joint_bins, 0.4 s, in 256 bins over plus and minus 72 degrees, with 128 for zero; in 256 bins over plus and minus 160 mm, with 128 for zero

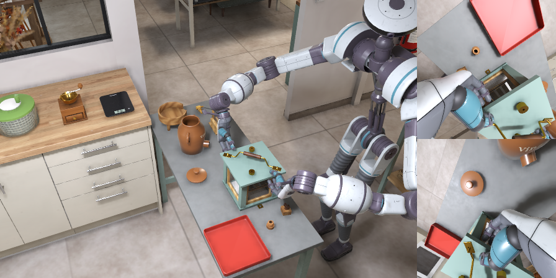R joints 55 43 -50 88 96 -74 118, 702 -112 193, -2 98 -19, 0 -19 -98, 29, tips 21 33 153, 33 83 155, 9 83 155. L joints 39 46 -35 104 89 -77 124, 605 125 192, 0 -98 -19, 0 -19 98, 29, tips 21 -33 153, 34 -83 154, 9 -83 155. Torso joints 558. Base. Camera 1320 1166 1514, -27 -70 -66, -93 37 -1

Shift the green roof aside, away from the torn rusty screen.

122 126 133 124 138 131 119 32 128 133 128 128 122 128 128 122 128 122 126 133 123 139 133 118 31 128 123 128 128 133 128 128 134 128 128 128 128 128
